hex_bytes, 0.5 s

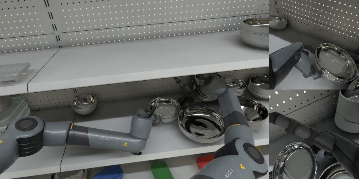R 182 533 663, -77 63 -8, 31 48 82, 39, tips 124 0 31, 25 61 125, 6 51 121, -13 34 64. L 51 541 583, 61 66 44, 66 -10 -75, 45, tips 17 -4 124, 27 -88 125, 6 -44 75, -13 -40 67. Camera 571, -4 54 84, 100 7 0

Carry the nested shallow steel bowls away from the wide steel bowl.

8047EE8168077EE7F696A80080080080080080080080080080080080081380681C7E18097FC8DD8027E87FF80381E7FF8008007DC8008007D8
